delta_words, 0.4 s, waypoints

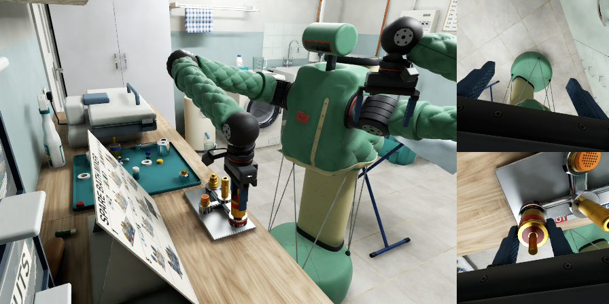R 38 443 663, 0 100 0, -37 0 93, 41. L 416 227 743, 0 100 1, -96 0 29, 110. Base. Camera 1384, 1 41 91, 100 -2 0

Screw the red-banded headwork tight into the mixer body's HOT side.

R down 2 away 1 cw 40 close 10 L right 0 tipaway 0 B500500500
